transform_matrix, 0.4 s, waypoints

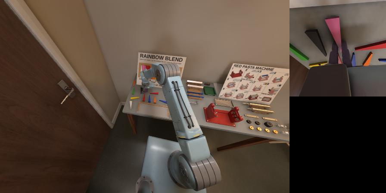R 599 322 14, 0 -1 -100, 19 -98 1, 9. Camera 12 200 724, 58 13 -80, 22 -98 0
matrix: 0.982 0.187 0.001 0.599 0.187 -0.982 -0.008 0.322 0.000 0.008 -1.000 0.014; gripper: 0.009

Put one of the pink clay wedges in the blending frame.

matrix: 0.983 0.183 0.001 0.581 0.183 -0.983 -0.008 0.321 0.000 0.008 -1.000 0.040; gripper: 0.000
